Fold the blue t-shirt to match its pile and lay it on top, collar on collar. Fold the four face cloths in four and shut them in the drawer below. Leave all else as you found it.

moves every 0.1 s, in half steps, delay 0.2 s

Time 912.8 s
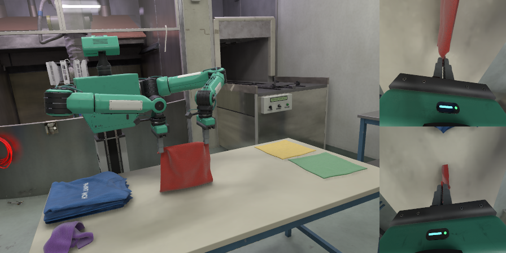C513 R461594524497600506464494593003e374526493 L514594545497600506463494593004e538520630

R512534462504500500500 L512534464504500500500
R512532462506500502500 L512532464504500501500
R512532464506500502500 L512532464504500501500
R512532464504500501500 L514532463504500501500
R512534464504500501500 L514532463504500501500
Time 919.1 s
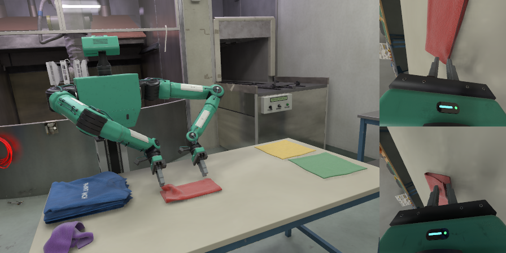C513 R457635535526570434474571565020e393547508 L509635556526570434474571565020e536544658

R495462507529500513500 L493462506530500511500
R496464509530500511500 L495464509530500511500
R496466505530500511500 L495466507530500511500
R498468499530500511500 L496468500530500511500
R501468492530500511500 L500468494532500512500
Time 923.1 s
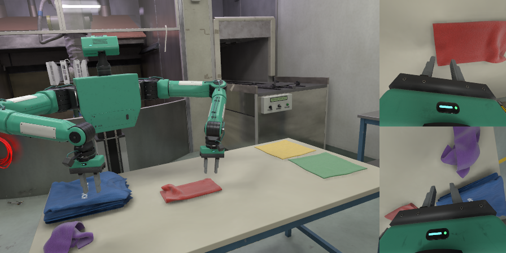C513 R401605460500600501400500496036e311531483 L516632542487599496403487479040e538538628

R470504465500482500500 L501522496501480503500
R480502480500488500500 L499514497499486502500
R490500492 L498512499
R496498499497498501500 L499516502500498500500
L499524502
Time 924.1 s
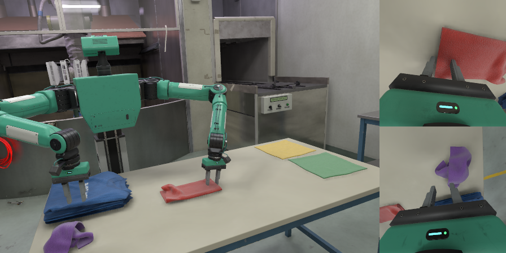C513 R394606451500600500402500480036e308532483 L517644540485599494408484463040e537544624

hold
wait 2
R502498501
hold
R502498501
hold
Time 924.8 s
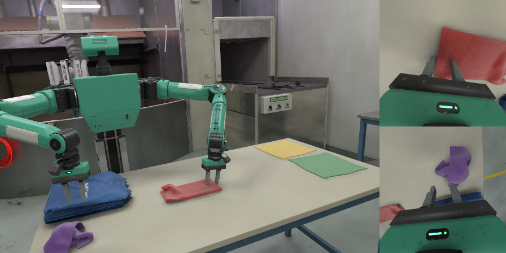C513 R394606451500600500402500480036e308532483 L517644540486599494408485463040e537544624

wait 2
L497506501499502502497
hold
L496504500499500502497
hold
L496504500499502502497
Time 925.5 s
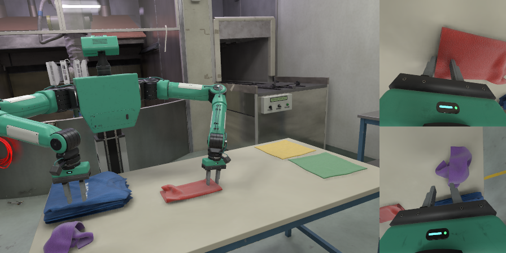C513 R394606451500600500402500480036e308532483 L517644540486599494408485463034e537544624

hold
L496504500499500502497
hold
L495504502500500500497
hold
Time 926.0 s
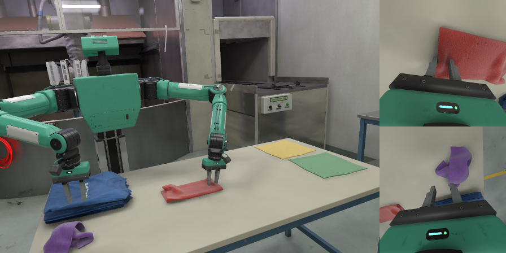C513 R394606451500600500402500480036e308532483 L517644540485599494408484463029e537544624

L497504503500502500497
hold
L497504503500500500497
hold
L499504504502500501497
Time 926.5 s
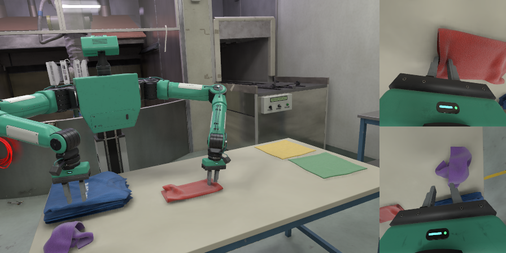C513 R394606451500600500402500480036e308532483 L517644540485599494408484464021e537545624

hold
L499504504500500500497
hold
L500504504501500498497
hold
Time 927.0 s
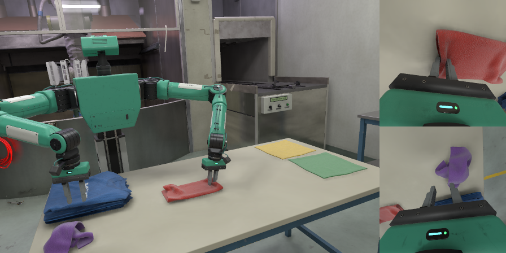C513 R394606451500600500402500480036e308532483 L516644540485599493408483463016e537545624

hold
hold
L499504504501500498495
hold
L499504504502500501496
hold
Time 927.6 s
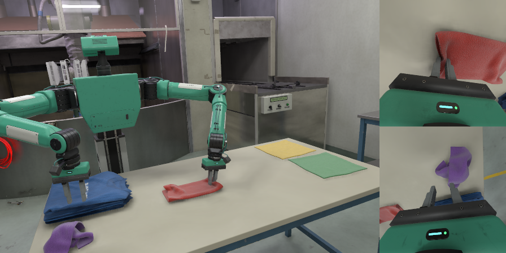C513 R394606451500600500402500480036e308532483 L516644540485599494408484463012e537545624

L499506504501502498496
hold
hold
L497498503
L495492502504500495500
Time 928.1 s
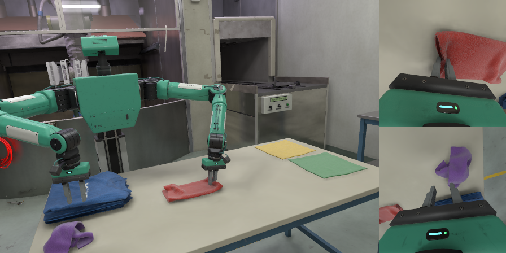C513 R394606451500600500402500480036e308532483 L516644540485599494408484464011e537545624

L490480498504500491500e499484480
L484468496505500487500
R497498501 L479460494506500485500
L475456493507500481500
L471458491507500481500
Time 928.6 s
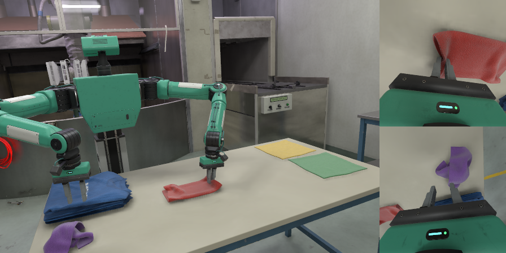C513 R395606451500600500402500480036e308532483 L514639539493600497407492463011e537540621

L467462490510500480500
L466466487510500480500
L464468487508500479500
L462470488508500479500
L462474488507500481500e479480437
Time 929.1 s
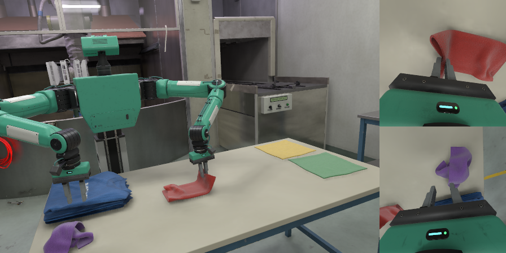C513 R395606451500600500402500480036e308532483 L506629536511599504408511463011e534536610

L463480486507500481500e474482433
L461484485510500480500e470494431
L458492486510500480500
L460500487508502479500
L460500487508502479500
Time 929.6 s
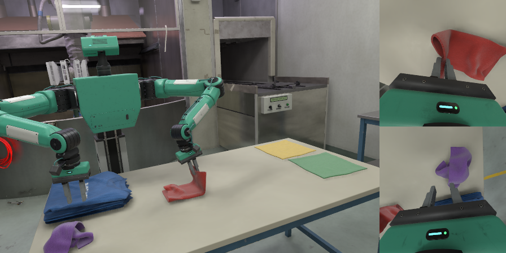C513 R394606451500600500402500480036e308532483 L496624532529595512412531465011e527533593

L460502487508500479500
L458506486507500481500
L460508487507500481500
L462508488508500479500e444510434
L462510488508500479500
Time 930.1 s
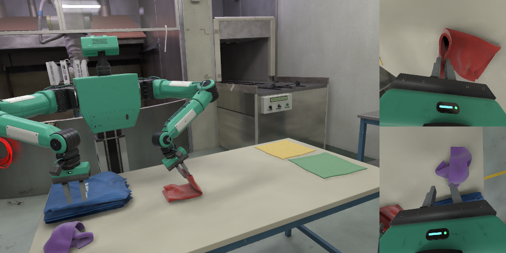C513 R394606451500600500402500480036e308532483 L485625528546587518419549468011e516535576

L463512486507500481500
L464518488507500481500
L466524489507502481500
L467528490507502481500
L473528492506500483500
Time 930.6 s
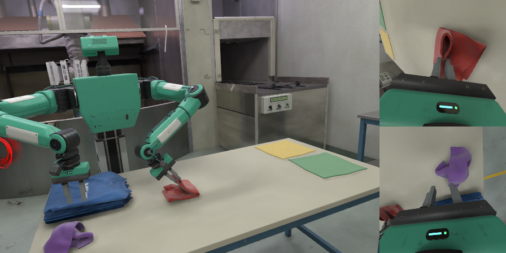C513 R394606451500600500402500480036e308532483 L475629524561575525430566472011e500541561

L477524493506500485500
L482518496502500488500
L490512498500500494500
L497506501501500498500
hold
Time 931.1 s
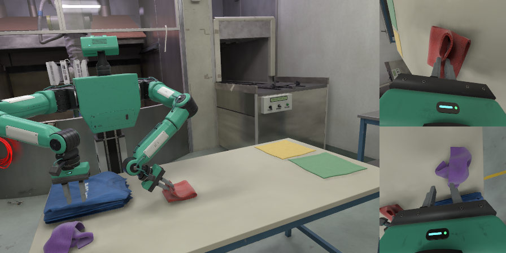C513 R394606451500600500402500480036e308532483 L468636521571565528440576476011e489548554

hold
L499498502
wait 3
L503500503
hold
hold
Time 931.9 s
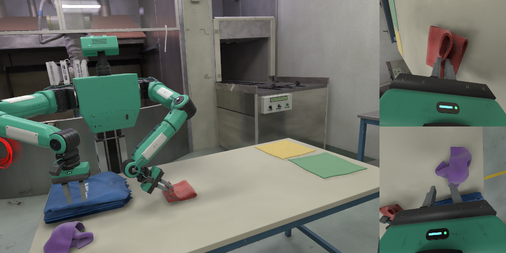C513 R394606451500600500402500480036e308532483 L468637521571565528440576476011e488548554

hold
hold
L501498503500500500519
hold
hold
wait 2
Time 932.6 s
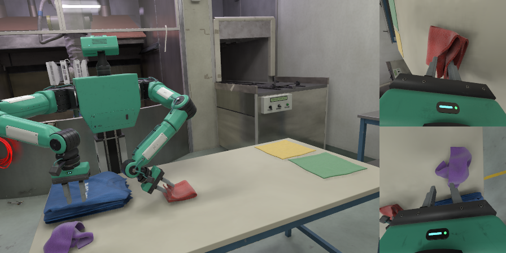C513 R394606451500600500402500480036e308532483 L469637521571564528440576476030e489548554

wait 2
L492496499499500502500
L481492495499500504500
L466486489497500507500e485492490
L458480486496500511500
L466474489491500518500
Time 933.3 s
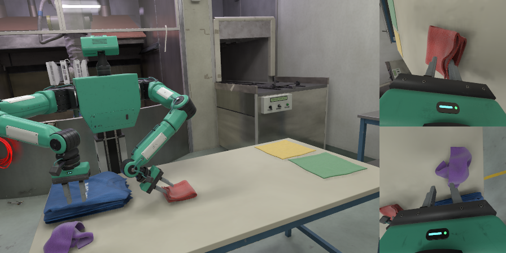C513 R394606451500600500402500480036e308532483 L466636520570566528439575476030e487548553

L479472494489500524500
L488470498489500528500
L490470498489500530500
L492470499489500530500
L492472499489500528500
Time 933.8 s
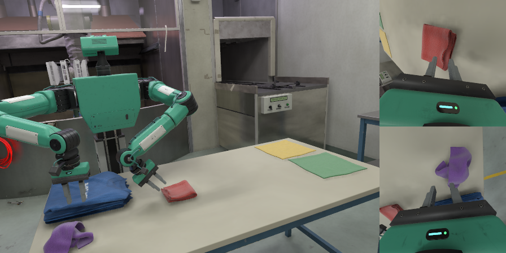C513 R394606451500600500402500480036e308532483 L458629517555581522425559471030e495542557

L496476500489500528500e545486534
L499478502489500528500e549486540
L507480505489498530500e549492544
L512480507489498530500e553498552
L518480509488500527500
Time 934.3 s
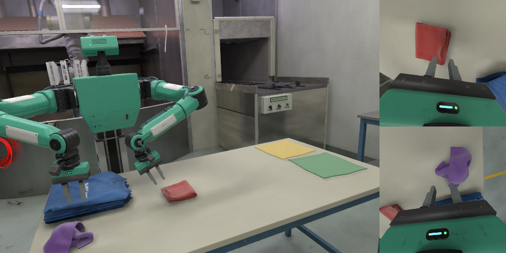C513 R394606451500600500402500480036e308532483 L457622517531594512412533466030e508539568

L521482512488500527500
L522484510490500526500
L520488510492500521500
L516492508494500515500
L511494506496500511500
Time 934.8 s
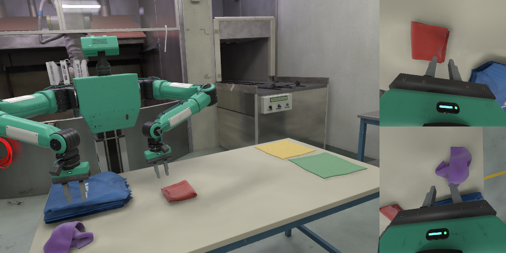C513 R394606451500600500402500480036e308532483 L462618519506600502407507463030e521539583

hold
hold
hold
hold
R498498499500500500494 L490496498
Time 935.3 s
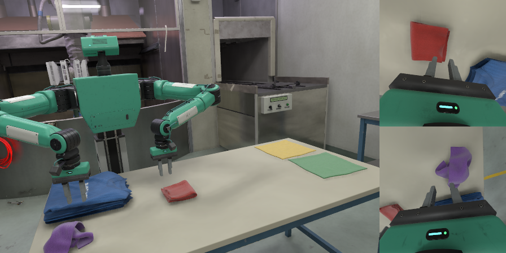C513 R394606451500600500402500480036e308532483 L464617519500600500407500463030e524540587

R496498494 L478492492498498499500
R492500486501502503500 L460486483498496499500
R488502481503502503500 L445484475496496499500
R488504476503502503500 L431482467494496498500e456494441
R485506473505502504500 L421482461494494498500
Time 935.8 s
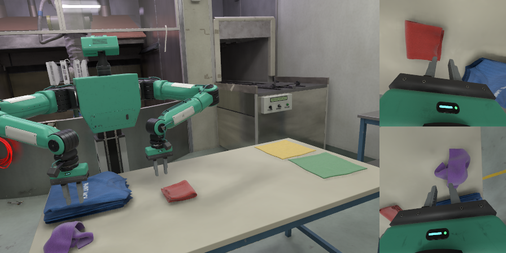C513 R393606448499600501402499481030e309532483 L456615515501600498408500461030e520540581

R485506471505504504500 L415484459494494498500
R485508471503504503500 L415488459494494498500
R486510474503504503500 L417490458493494497500e430500435
R486512475505504504500 L416492457493494497500
R488514476505504504500 L416494457493494497500
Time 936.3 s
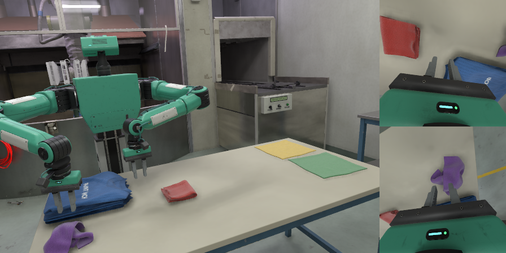C513 R389609440496600506401497484030e312534483 L434612504503600494410500456030e504539564

R488518476504504506500 L417496458494492498500
R488520481506504507500 L418496456493492497500e418504450
R490524486506504507500 L418498456492494499500e417500454
R493530491505504504500 L418504456491494501500
R496532494501502503500 L418510456490494503500
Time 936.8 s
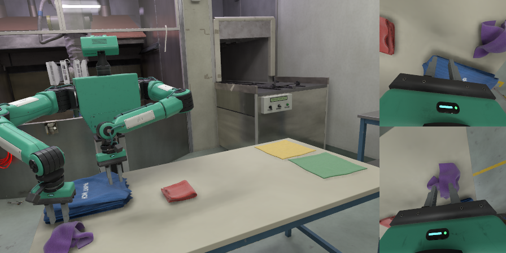C513 R386615433491599512401493488030e318538482 L411611491507599488413500450030e483540550

R497532497 L418518456490494503500
R498532499 L423526456490496503500
R498532499 L426536457490494505500e417528482
R500532500 L434546460490494505500
R499530502 L451552471
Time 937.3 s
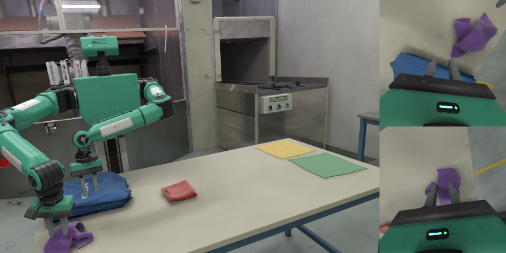C513 R385624432490599513401492489030e321543482 L389618478505598481416494446030e460546542

R499524502 L470554482496500500500
R501516503 L485544490
R502510505 L493530497
L497514501
L499504502
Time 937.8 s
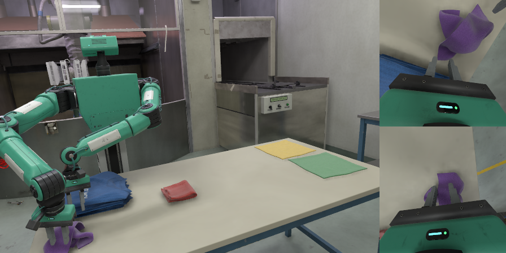C513 R385631431490599513401491489030e323546483 L381630473505597478417492445030e449554542

hold
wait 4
R500496504 L503496503
hold
hold
hold
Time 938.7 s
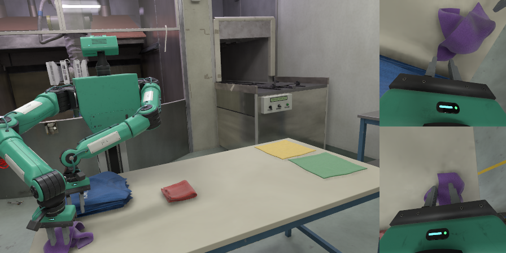C513 R385631432490599513401492489030e322546483 L381631473504597478417491445030e448554542

R501504503 L499506502
R501514503 L499516502502500501500
R500528500 L500528504
R500536500 L501538503501500503500e484520503
R500542500 L499544502503500503500
R498540499 L501542503
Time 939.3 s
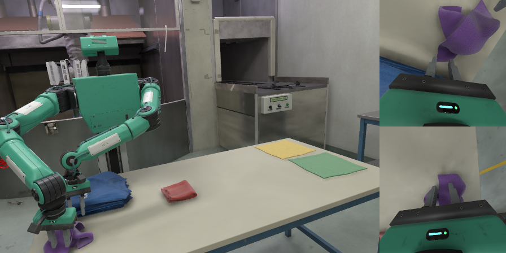C513 R385636431490599513401492489030e325549483 L381636473504598479417492445030e447558543

R499530502 L499532504501500503500
R501518503 L499520504
L501506503
R499502502
hold
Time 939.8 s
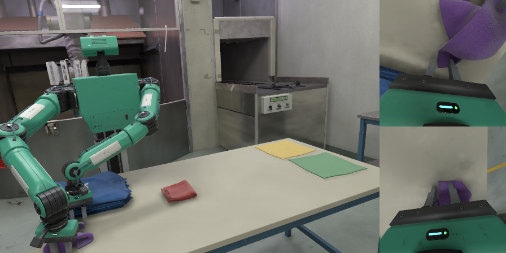C513 R385644431490599513401492489030e328554484 L381644473502598481417491445030e444562544

hold
hold
R499502502499502502497 L501504503500500500497
hold
R499502502500500500497
